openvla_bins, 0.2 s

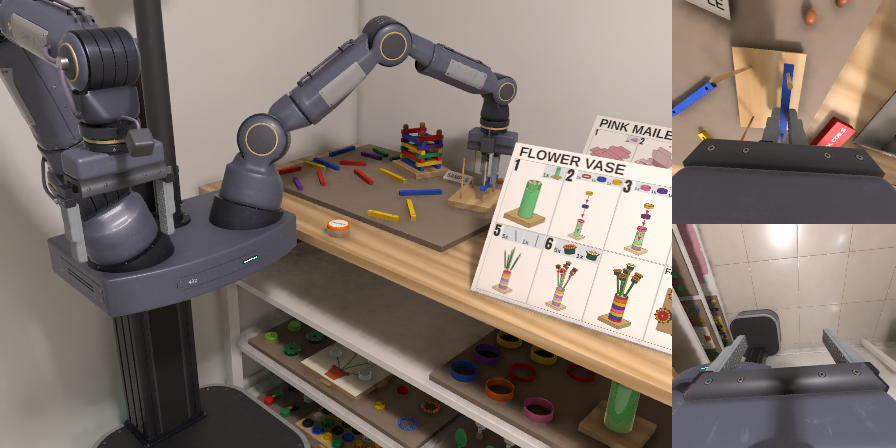R -270 17 818, -1 92 39, -71 27 -65, 110. L 381 -114 1596, -1 92 39, 87 20 -45, 11. Base. Camera 1426, 0 -92 -39

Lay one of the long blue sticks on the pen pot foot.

128 128 128 128 128 128 255 128 140 134 128 128 128 22 128 128 128
